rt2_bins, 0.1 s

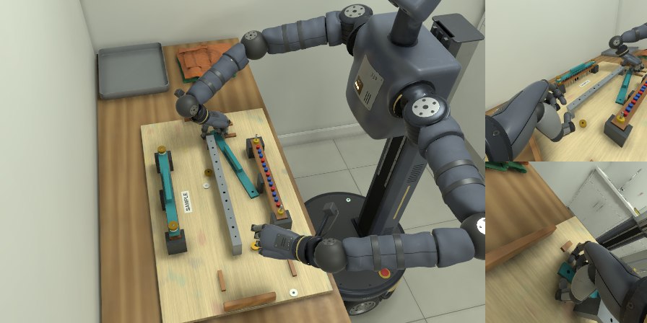R 536 -212 14, 0 0 -100, -95 -31 0, 23, tips 17 20 106, 17 73 107, 7 44 73, -10 41 63, -22 40 57. L 499 326 165, 1 -55 -83, -89 38 -26, 8, tips 18 -30 106, 18 -64 108, 7 -44 74, -10 -40 66, -21 -39 59. Base. Camera 721 911 1143, -16 -65 -75, -97 23 1

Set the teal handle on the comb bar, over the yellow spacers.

0 128 128 132 128 128 128 194 128 128 128 128 128 128 128 128 128 128 128 128 128 128 128 128 128 128 128 128 128 232 128 128 128 128 128 128 128 128 128 128 128 128 128 128 128 128 128 128
